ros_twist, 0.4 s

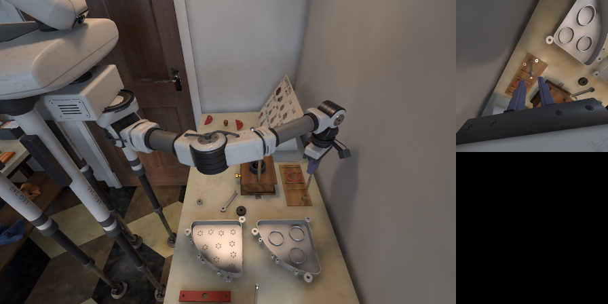R 881 -40 199, -1 0 -100, -70 -71 1, 25. Base. Camera 622 -595 786, -5 74 -67, 100 2 -5

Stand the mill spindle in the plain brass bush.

twist: {linear: {x: 0.003, y: 0.002, z: -0.050}, angular: {x: 0.00, y: 0.00, z: 0.00}}
gripper: {position: 0.025}
cmd_vel: {linear: {x: 0.000, y: 0.000}, angular: {z: 0.000}}
